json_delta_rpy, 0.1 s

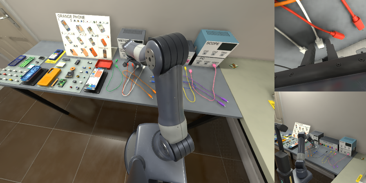R 590 234 837, 39 -18 -91, 41 91 0, 28. Base. Camera 10 163 1355, 53 7 -84, 13 -99 0

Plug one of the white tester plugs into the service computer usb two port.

{"arm": {"position": {"x": -0.1, "y": -0.4, "z": -0.2}, "grip": 0.00}}
